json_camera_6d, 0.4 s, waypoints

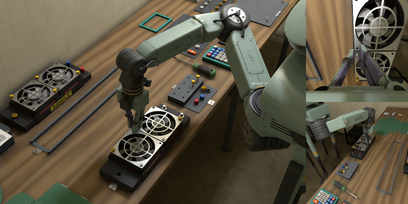R -61 71 1306, -1 73 69, 83 39 -40, 14. Base. Camera 1025, 1 -73 -68
{"arm": {"position": [-0.061, 0.071, 1.306], "rotation": [0.556, -0.566, 0.609, 0.831, 0.387, -0.400], "gripper": 0.014}, "base": [0.000, 0.000, 0.000]}

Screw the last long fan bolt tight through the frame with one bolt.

{"arm": {"position": [-0.064, 0.070, 1.306], "rotation": [0.039, -0.683, 0.730, 0.999, 0.034, -0.022], "gripper": 0.014}, "base": [0.000, 0.000, 0.000]}
